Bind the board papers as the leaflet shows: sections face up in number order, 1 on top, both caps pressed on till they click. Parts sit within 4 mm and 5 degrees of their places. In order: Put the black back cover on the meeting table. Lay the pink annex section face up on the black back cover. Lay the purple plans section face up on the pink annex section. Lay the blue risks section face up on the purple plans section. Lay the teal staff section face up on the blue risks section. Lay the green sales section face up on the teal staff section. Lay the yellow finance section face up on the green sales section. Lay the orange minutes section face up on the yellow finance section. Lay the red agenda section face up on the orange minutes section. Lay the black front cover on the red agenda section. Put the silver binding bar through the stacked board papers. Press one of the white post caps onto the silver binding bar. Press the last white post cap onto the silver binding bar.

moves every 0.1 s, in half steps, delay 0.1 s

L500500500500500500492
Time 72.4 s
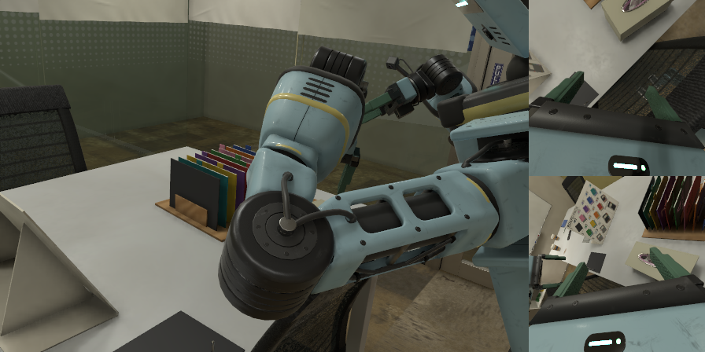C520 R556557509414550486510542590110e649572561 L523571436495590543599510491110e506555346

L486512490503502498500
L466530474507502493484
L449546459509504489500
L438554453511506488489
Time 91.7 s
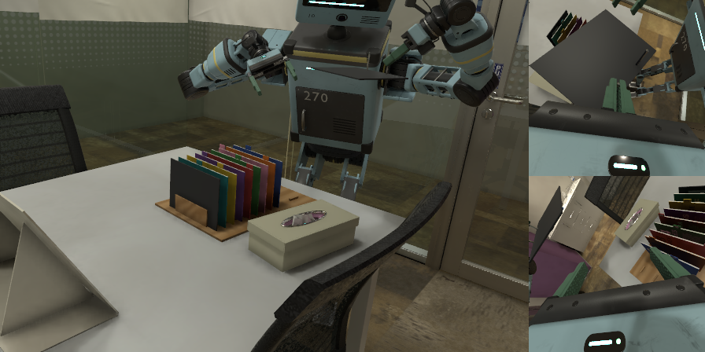C520 R514557610538550422411543483110e438572684 L583531571440571536551500586004e658543591

B503479517
B503481516
B503482515
B503483514
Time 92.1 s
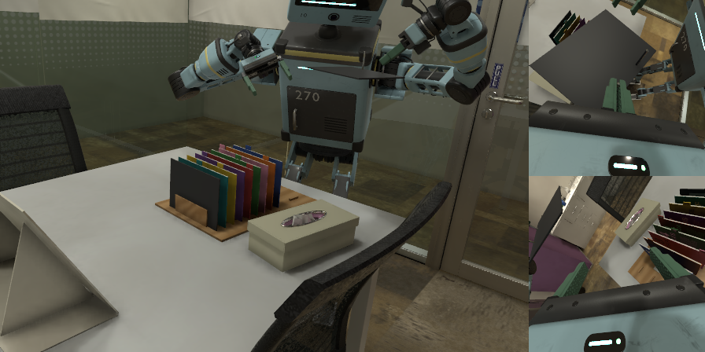C520 R510557609542550424412543479110e430572679 L582531573438571533547500588004e655543597

B503485513
B502486513
B502487512
B502488510
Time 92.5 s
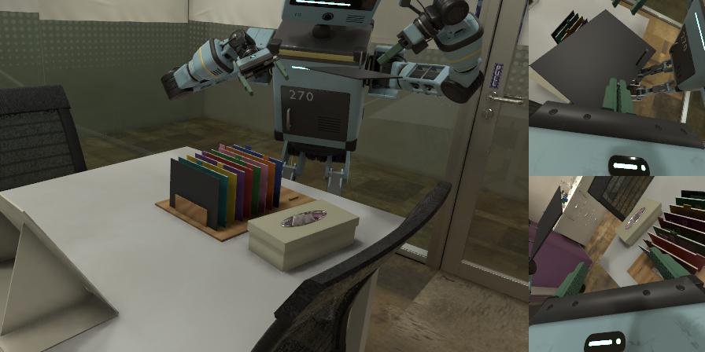C520 R508557607545550426413543475110e425572674 L581531575436571531543500590004e653543602

B502489508
B501490508
B501492507
B501494506
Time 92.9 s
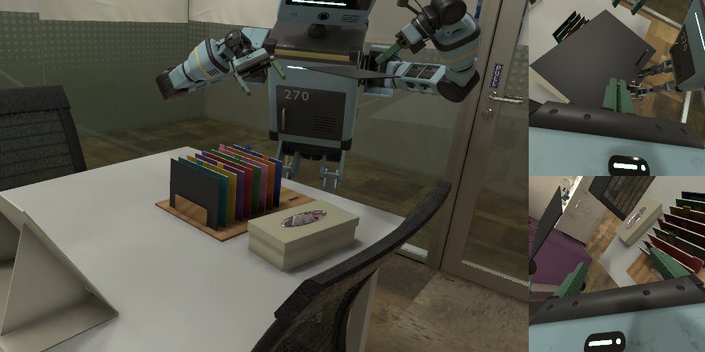C520 R506557607547550427414543473110e421572671 L579531576436571529541500591004e651543605

B501495504
B501496503
B500497502
hold
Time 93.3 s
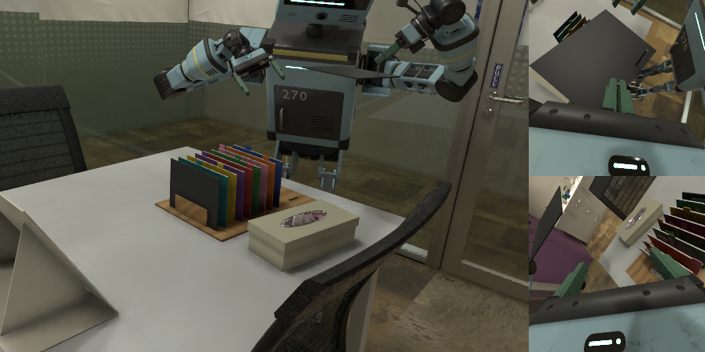C520 R505557606548550428414543472110e419572669 L579531576435571528540500592004e650543607

hold
hold
hold
hold
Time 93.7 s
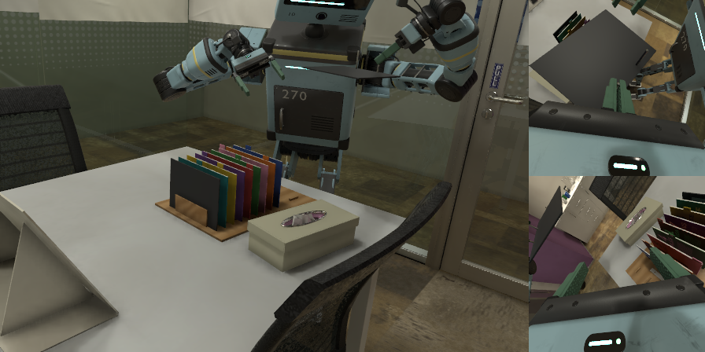C520 R505557606548550428414542472110e419572669 L579531577435571528540500592004e650543607

hold
hold
R494500499500500500489
R468496495
R437492491500500500481
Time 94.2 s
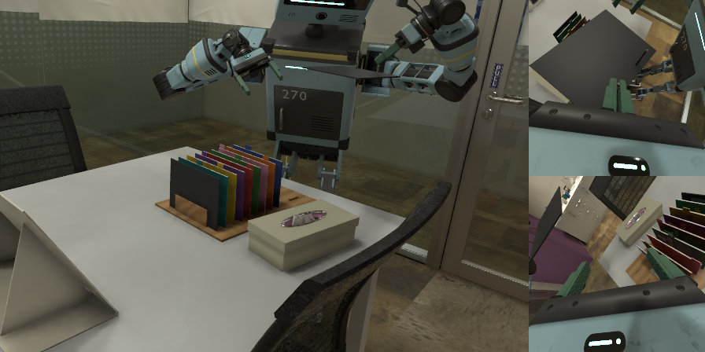C520 R504557606548550428414543472099e418572670 L579531577435571528540500592004e650543607

R412490491
R399488488500500500483 L495500503
R396488487 L475510517500502500500
R397488486499500498483 L449520531500504500500
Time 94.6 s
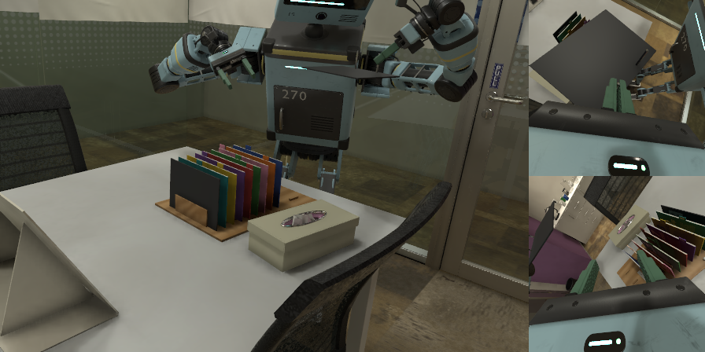C520 R484554603548550428414542472068e410568685 L578531577435571528540500592004e650543607

R396488485 L429526545501508502500
R395488486500502500482 L419528551501508502500
R395488486 L415532553500508500500
R399488485498500501489 L415530553498508501500
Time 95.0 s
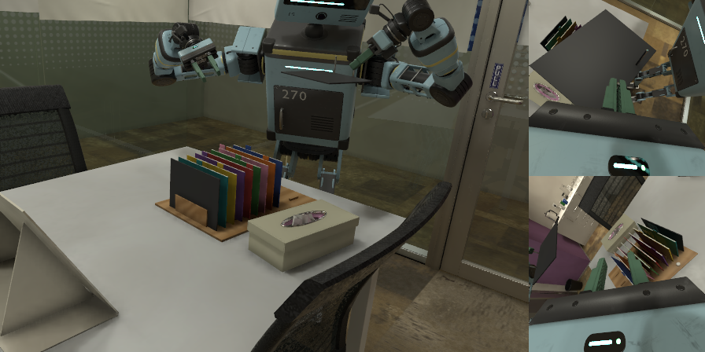C520 R462552600548550428414543472036e406564698 L562537587437571532544499590004e646547605

R413490488 L415530553499508503500
R432494492 L415532553501508502500
R463498495 L417532552501508502500
R487498499 L417532552501508502500e450508485
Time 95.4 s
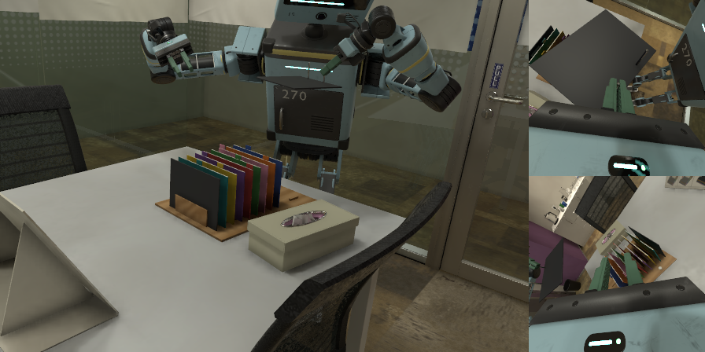C520 R445550597549550428414543471026e405562702 L543545599439571535550500587004e636551601

R500498500 L417532552501506502500
L417536552500506500500
L419540551501506502500
L420544550499506503500
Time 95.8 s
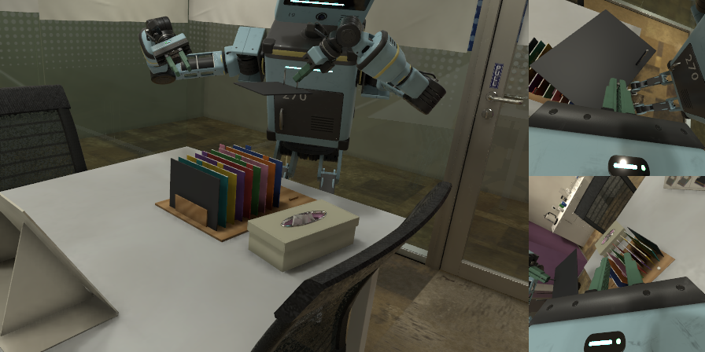C520 R444550597549550428414542471026e405563702 L524553611441571539555499584004e624553598

L422546549
L424550548501504502500
L425556547501504502500
L429560545500504500500
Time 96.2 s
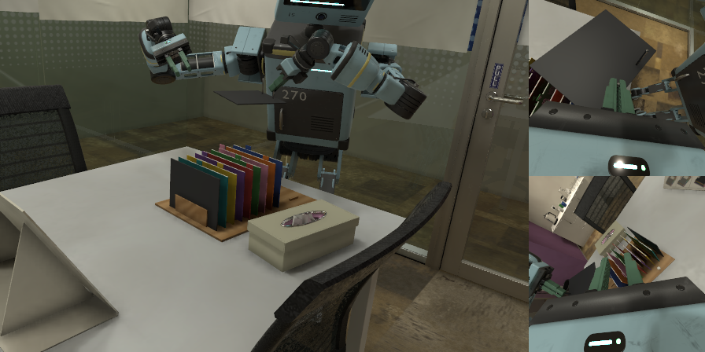C520 R444550597548550428414542471026e405563702 L507564622442571541558500582004e610557597

L432566542
L435570540
L439574538
L444578535501498502500
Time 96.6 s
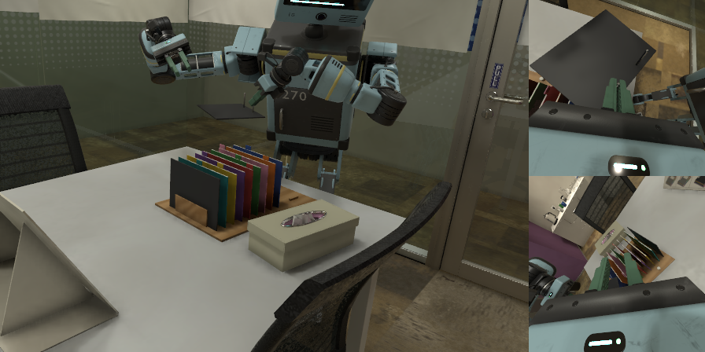C520 R444550597548550428414542471026e405563702 L494577630443571542559500581004e597564600

L449586531501496502500
L452588529
L456590527501496502500
L457592526
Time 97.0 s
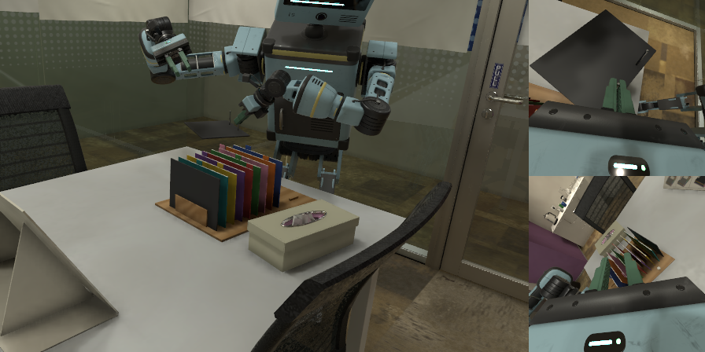C520 R444550597548550428414542471026e405563702 L481598639442571541558500582004e588573604

L457592526498496501500
L457592526498494501500
L461592524500494500500
L466590520
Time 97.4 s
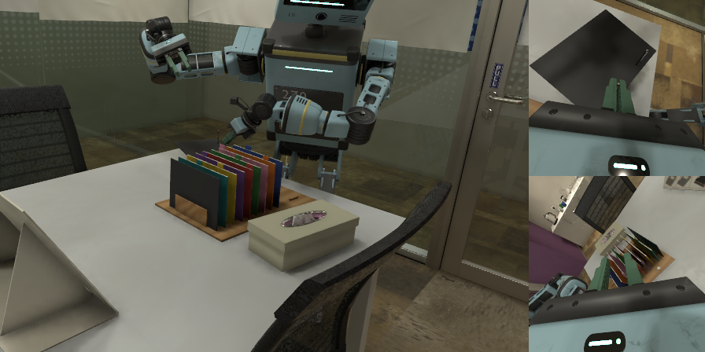C520 R444550597548550428414542471026e405563702 L472618645441571539555500583004e581583611

L477578513501498502500
L491566504
L499544498
L502524499
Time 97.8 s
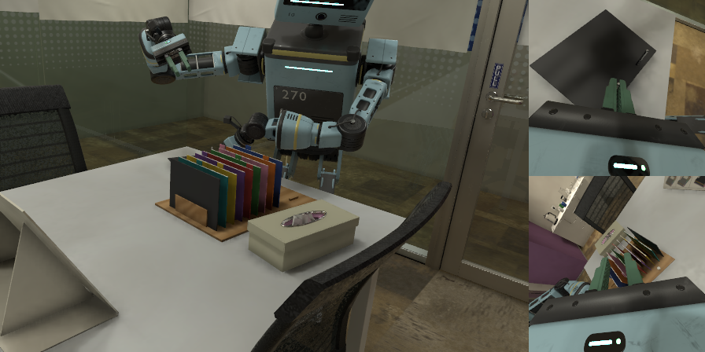C520 R444550597548550428414542471026e405563702 L467633648440570539554500584004e577591617

L502512499
L502510499
L499506498
hold
